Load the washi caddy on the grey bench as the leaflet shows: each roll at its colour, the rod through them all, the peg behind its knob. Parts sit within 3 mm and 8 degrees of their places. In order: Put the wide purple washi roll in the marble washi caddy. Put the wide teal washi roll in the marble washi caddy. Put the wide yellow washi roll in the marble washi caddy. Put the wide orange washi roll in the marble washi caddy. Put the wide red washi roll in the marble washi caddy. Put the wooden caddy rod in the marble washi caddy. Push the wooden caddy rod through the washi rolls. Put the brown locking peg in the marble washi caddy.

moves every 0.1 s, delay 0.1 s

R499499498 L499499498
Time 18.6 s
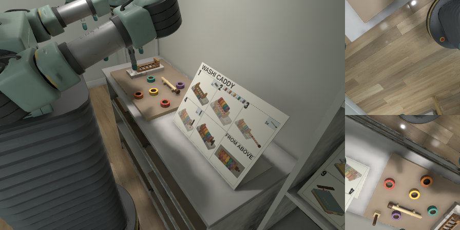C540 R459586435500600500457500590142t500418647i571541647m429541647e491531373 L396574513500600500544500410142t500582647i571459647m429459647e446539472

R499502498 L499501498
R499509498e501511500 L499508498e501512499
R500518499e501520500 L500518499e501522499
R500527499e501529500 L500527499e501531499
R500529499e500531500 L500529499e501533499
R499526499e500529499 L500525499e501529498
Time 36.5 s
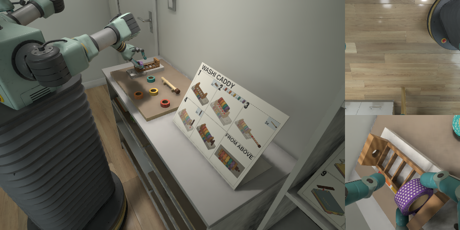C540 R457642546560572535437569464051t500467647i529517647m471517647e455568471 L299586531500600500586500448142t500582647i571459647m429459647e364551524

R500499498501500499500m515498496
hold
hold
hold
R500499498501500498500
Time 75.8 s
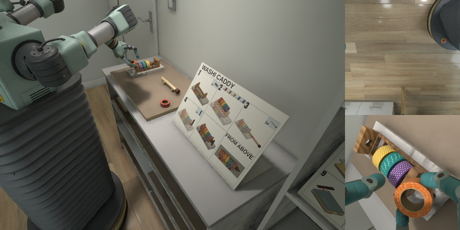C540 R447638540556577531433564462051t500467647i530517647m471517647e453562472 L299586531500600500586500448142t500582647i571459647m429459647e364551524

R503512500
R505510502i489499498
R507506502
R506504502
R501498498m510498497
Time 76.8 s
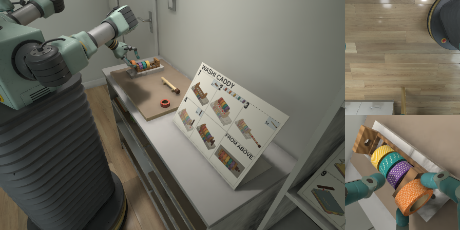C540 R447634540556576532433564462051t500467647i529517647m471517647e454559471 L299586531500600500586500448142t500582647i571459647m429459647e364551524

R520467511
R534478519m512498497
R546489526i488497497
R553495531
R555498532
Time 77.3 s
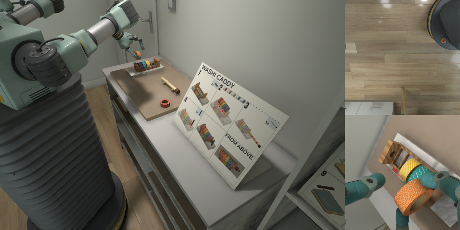C540 R459626548556577532433564462051t500467647i529516647m471517647e456557469 L299586531500600500586500448142t500582647i571459647m429459647e364551524

R552499529
R539506521i488498496
R525513513
R511522505
R503526500m513498497
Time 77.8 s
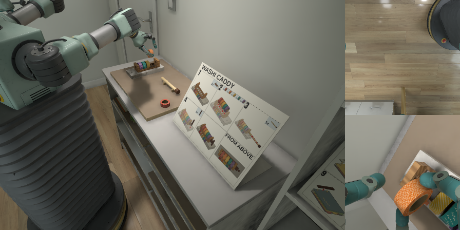C540 R474629556556577532433564462051t500467647i529516646m471517647e456565470 L299586531500600500586500448142t500582647i571459647m429459647e364551524

R499528498
R498525497
R499518497
Ri488499497
hold
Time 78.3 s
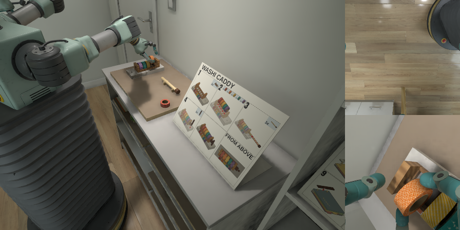C540 R474639556556577532433564462051t500467647i529516646m471517647e456571471 L299586531500600500586500448142t500582647i571459647m429459647e364551524

Ri487499497m514498497
hold
hold
R499500498499500501500
R498501497499500502500
R497502497m514498496
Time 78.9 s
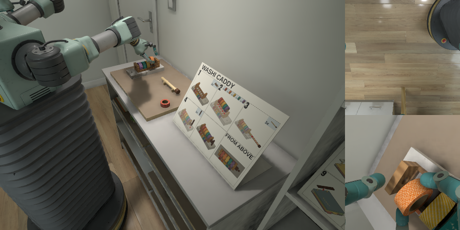C540 R474639556555577532433564462051t500467647i529516646m471517647e456571471 L299586531500600500586500448142t500582647i571459647m429459647e364551524

R497503497499499503500
R498504497
R500504498499500501500
R502504499
R502503500501500499500i486499497m514498496
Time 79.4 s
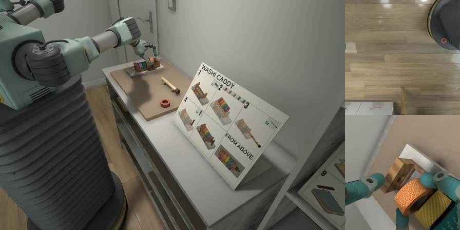C540 R473641555553579531432562461051t500467647i529516647m471516647e455573471 L299586531500600500586500448142t500582647i571459647m429459647e364551524

R500503498502500496500
R498502497504500494500
Rm514498496
R498500497
Ri485498496
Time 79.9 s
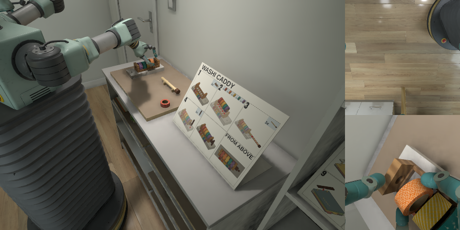C540 R473642555557575533435566463051t500467647i529517647m471516647e455573471 L299586531500600500586500448142t500582647i571459647m429459647e364551524

hold
R500499498i485497496
hold
hold
R499500498502500498500
R498501497503500496500m515499496
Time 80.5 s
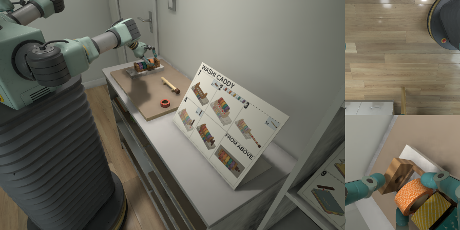C540 R473643555558574533435567463051t500467647i529517647m471516647e455573471 L299586531500600500586500448142t500582647i571459647m429459647e364551524

R498502497504499494500i484497496
R498502497504499493500t500496500i488499496m511501496
Rt500489500i495503497m504505497
R499500498502500497500i497504497m502505497
Ri498504498m501505498
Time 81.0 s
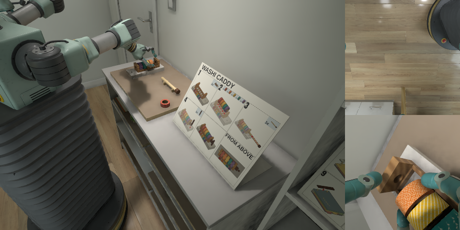C540 R472643555563569537441573466059t500459647i530519645m470520645e455574471 L299586531500600500586500448142t500582647i571459647m429459647e364551524

Ri500503499m500504499
Ri501503500m498503500
Ri502503500m498503501
Ri503502501m497502501
R500496498i505501501m495499502
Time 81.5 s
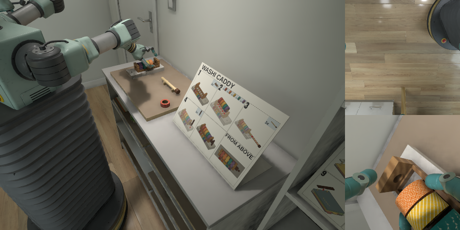C540 R472644555563568537441573466066t500456647i532523645m468524645e455574472 L299586531500600500586500448142t500582647i571459647m429459647e364551524

R500488498i505499501m495498501
R501477497500501501500i504499501m496498501
R503464491499502503500i503499501
R505455483498503504500
R509456468497504506500m499500500
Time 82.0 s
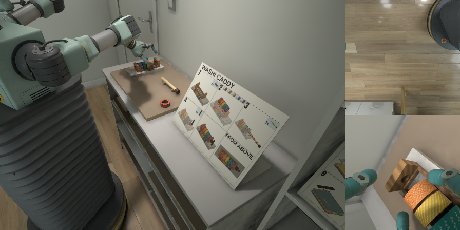C540 R472635553562570535439572466071t500456647i538522647m463522647e457567470 L299587531500600500586500448142t500582647i571459647m429459647e364551524

R513464453497505507500
R516476441497505507500e540465465
R518487433497505507500e543473460
R518494430496505507500
R519498428496505507500
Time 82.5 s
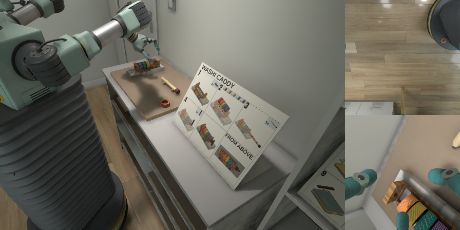C540 R477626532558576530431565468072t500456647i538522647m462522647e472554456 L299586531500600500586500448142t500582647i571459647m429459647e364551524

R519498428496505507500
R519498428497504507500
R518499428497504507500
R518499429497504507500
R518499429496505507500
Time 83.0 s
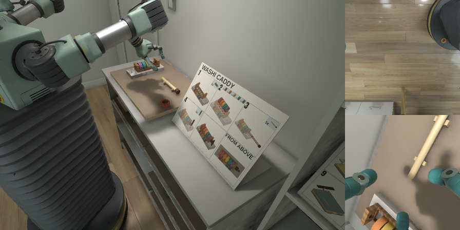C540 R483626505552582524424557469072t500456647i538522647m462522647e486550435 L299586531500600500586500448142t500582647i571459647m429459647e364551524

R519499429496505507500
R518499429496505507500e524498440
R518500429497505507500
R517504431496505507500
R516512434496505507500
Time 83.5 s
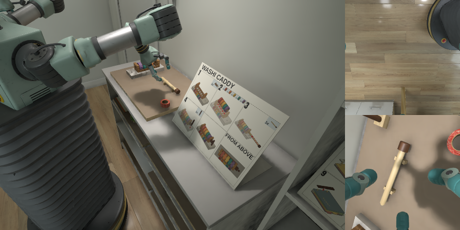C540 R490626477545588517417548473072t500456647i538522647m462522647e496550410 L299586531500600500586500448142t500582647i571459647m429459647e364551524

R514526444496505507500
R511538455496505507500
R507543471497504507500
R503540483497504505500
R501527493
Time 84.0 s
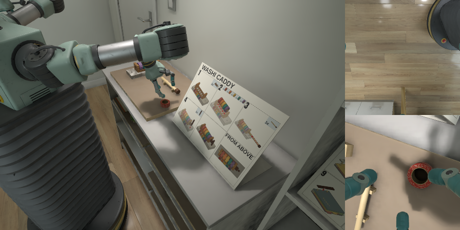C540 R493640461537592511411539476072t500456647i538522647m462522647e499559395 L299586531500600500586500448142t500582647i571459647m429459647e364551524

R499515497
R499505499500500501500
hold
hold
hold
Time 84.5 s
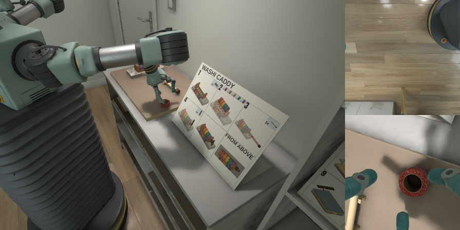C540 R493644460536593510410537476072t500456647i538522647m462522647e500561395 L299586531500600500586500448142t500582647i571459647m429459647e364551524

hold
hold
R498498500
R498498501
hold
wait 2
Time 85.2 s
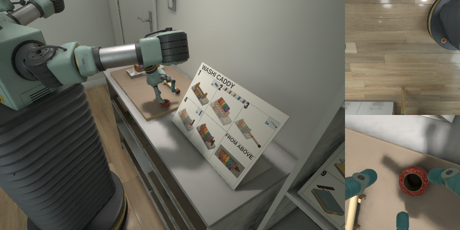C540 R493644460536593510410537476072t500456647i538522647m462522647e500561396 L299586531500600500586500448142t500582647i571459647m429459647e364551524

hold
R502506499
R504514499e500505505
R507521499
R507522500
R507521500
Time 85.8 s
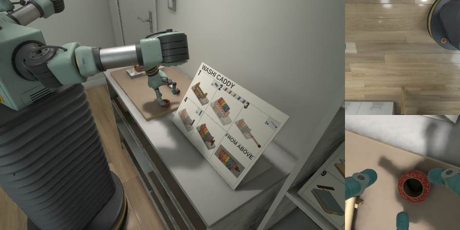C540 R495649460536593510410537476072t500456647i538522647m462522647e500563397 L299586531500600500586500448142t500582647i571459647m429459647e364552524

R506517501
R504511500
hold
hold
Rt500504500i496498500m504498500
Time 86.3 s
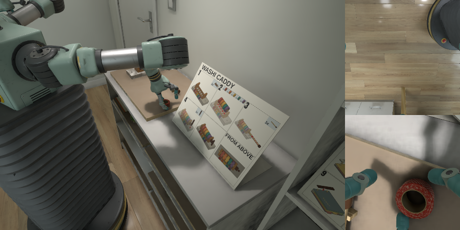C540 R497654460536593510410537476072t500456647i538522647m462522647e500566397 L299586531500600500586500448142t500582647i571459647m429459647e364551524

Rt500508500i493496500m506496500
R499499500t500504499i495497499m505497499
Rt500507499i490494498m510494498
Rt500509498i488493497m512493497
Rt500504501i497498501m503498501
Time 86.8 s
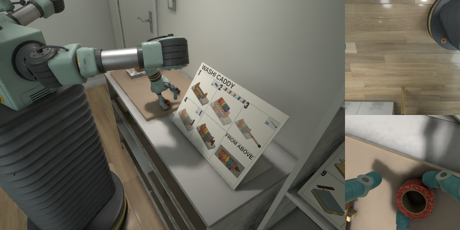C540 R497654460536593510410537476052t500466646i530516646m470516645e500566397 L299586531500600500586500448142t500582647i571459647m429459647e364551524

Rt500498501i499501501m500501501
Rt500499500i495499499m505499499
R499497499t500504498i490496497m510496497
R499488499500500499500t500506498i489495497m511495497
R498478501i490496497m510496497
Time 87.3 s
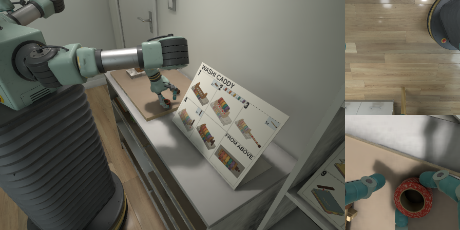C540 R497654460536593510410537476048t500470645i529514646m470514646e500566397 L299586531500600500586500448142t500582647i571459647m429459647e364551524

R493466508501498497500
R487460517502497496500t500496502i499504501m501503501
R476463532502495495500m501504501e492477536
R468470545502495494500i499505501m502505501e488478554
R461479556503494494500i498503500e481482570
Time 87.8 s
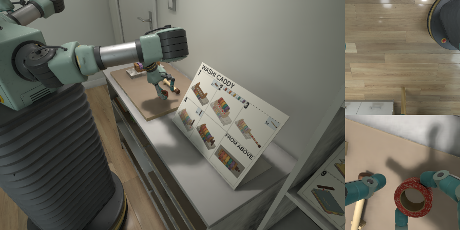C540 R492641469540591513413542473052t500468646i530517647m470517647e499558404 L299586530500600500586500448142t500582647i571459647m429459647e364551524

R457487560503494493500i497502499e476489576
R455491562503494494500i496500499m503500499
R455493561503494494500
R455493562503495494500m504499499
R455494562503495494500i496498499
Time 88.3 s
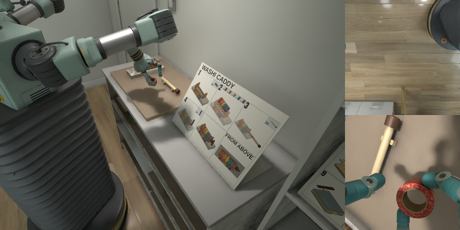C540 R477637493546586519419550469053t500467646i530519647m470519647e489555433 L299586531500600500586500448142t500582647i571459647m429459647e364551524

R455494562503494494500i495498499m504498499
R455494562503494494500i495497499m505498499
R456494562503494494500m505498499
R456494562504494494500m505498499e447503552
R456493561504494494500i495498499m506498499e445504548
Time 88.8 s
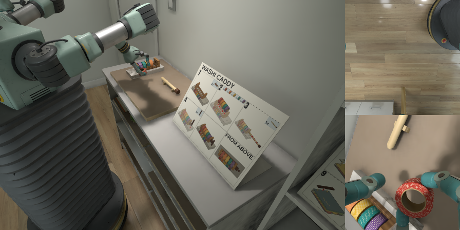C540 R461635519552582525426558465052t500467646i530517647m470517647e472556456 L299586531500600500586500448142t500582647i571459647m429459647e364551524

R457494560504494494500i494498499m506498499e444507544
R462494553503495495500m506498499e450510536
R469495543503496495500
R480496527502497497500m506498499
Ri493499498
